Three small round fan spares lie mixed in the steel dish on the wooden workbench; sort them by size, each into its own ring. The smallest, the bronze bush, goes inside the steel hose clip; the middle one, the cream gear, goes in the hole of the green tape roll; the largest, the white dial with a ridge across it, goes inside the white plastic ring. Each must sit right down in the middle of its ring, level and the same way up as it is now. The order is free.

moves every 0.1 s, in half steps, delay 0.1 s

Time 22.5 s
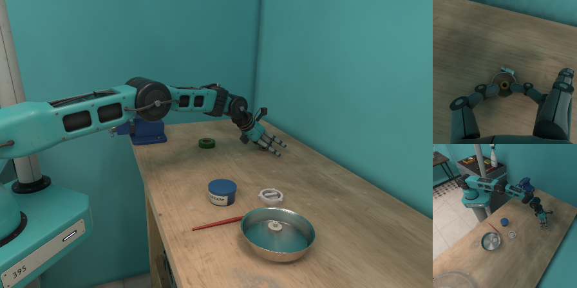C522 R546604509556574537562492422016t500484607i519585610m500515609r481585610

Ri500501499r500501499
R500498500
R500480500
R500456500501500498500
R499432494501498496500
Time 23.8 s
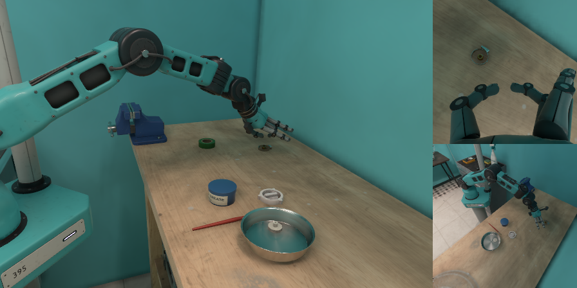C522 R543588482552579533579471445016t500484607i519585610m500515609r481586609

R489498394482472509500
R489500394484472510500
R488500393488474511500
R488500393490474512500
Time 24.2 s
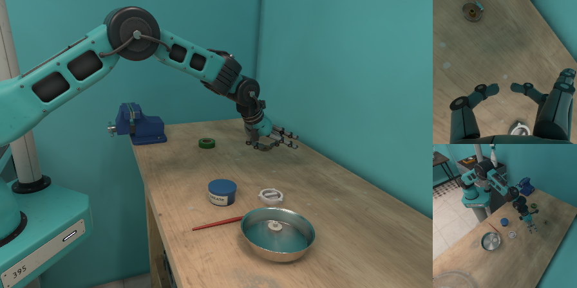C522 R540588460541585533589470466016t500484607i519585610m500515609r481586609

R489500394493474512500
R489500394493472512500
R488500393495472512500
R489502394497470513500
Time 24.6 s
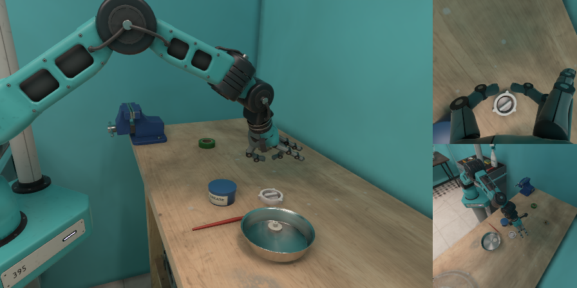C522 R537588437527590534596477487016t500484607i519585610m500515609r481586609

R489502394497470513500
R489504394498468512500
R489504397498466512500
R489508404497464513500
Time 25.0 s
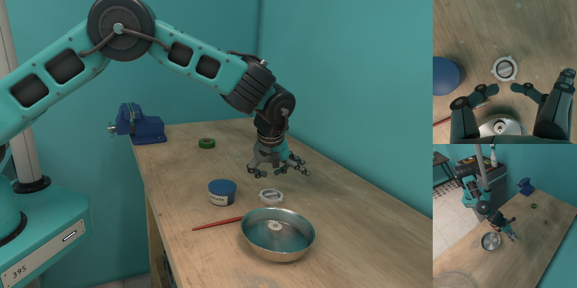C522 R534588415511592537598485510016t500484607i519585610m500515609r481586609

R489506413495464512500
R492508425495468509500
R494508438495470506500
R494508451493474505500
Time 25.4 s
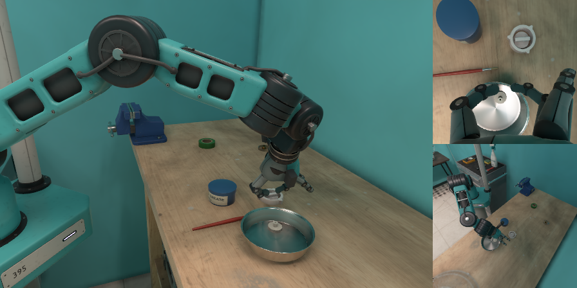C522 R531590397495594535594493534016t500484607i519585610m500515609r481586609

R495508462492480504500
R496506476495486503500
R497504485496490502500
R499502489
